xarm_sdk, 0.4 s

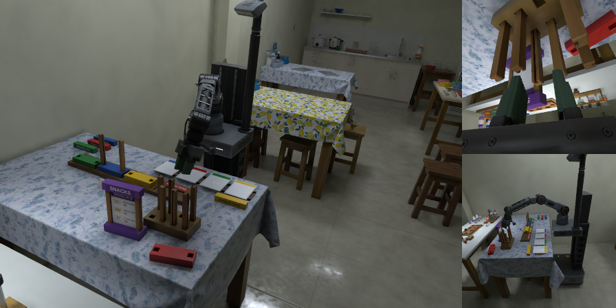R 680 213 248, 34 -14 -93, 34 94 -1, 34. Base. Camera 1620 806 839, -83 -36 -42, -43 90 8
arm.set_servo_cartesian([679.8, 212.9, 248.2, -179.1, 21.8, 160.3])
arm.set_gripper_position(311)
base.move(0.0, 0.0, 0.0)

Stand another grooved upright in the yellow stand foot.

arm.set_servo_cartesian([693.8, 261.1, 235.4, -179.4, 22.0, 177.5])
